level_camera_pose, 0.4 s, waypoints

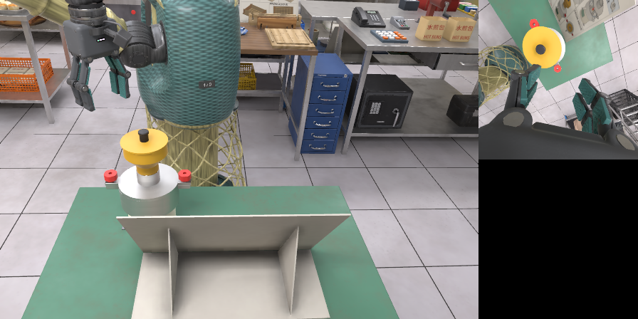R -262 338 701, 0 100 0, -64 0 -77, 70. Camera 728, 3 57 82, 100 -5 0
R434584425500600500436500423070

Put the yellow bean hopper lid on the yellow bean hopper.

R432584424499600501436500423070
